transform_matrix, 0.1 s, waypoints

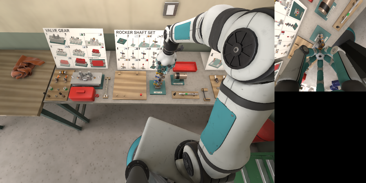R 488 233 1063, 0 0 -100, -100 0 0, 23, tips 0 -19 146, 18 -6 146, 11 15 146, -12 17 145, -19 -6 146. Base. Camera 0 211 1705, 41 16 -90, 36 -93 0
matrix: 0.001 -1.000 -0.005 0.488 -1.000 -0.001 0.000 0.233 0.000 0.005 -1.000 1.063; gripper: 0.023; thumb: 0.000 -0.019 0.146; index: 0.018 -0.006 0.146; middle: 0.011 0.015 0.146; ring: -0.012 0.017 0.145; little: -0.019 -0.006 0.146
base: 0.000 0.000 0.000

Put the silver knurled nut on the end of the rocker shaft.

matrix: -0.010 -1.000 -0.005 0.487 -1.000 0.010 0.002 0.233 -0.002 0.005 -1.000 1.050; gripper: 0.007; thumb: 0.000 -0.017 0.145; index: 0.014 -0.005 0.145; middle: 0.010 0.013 0.145; ring: -0.010 0.014 0.145; little: -0.015 -0.005 0.144
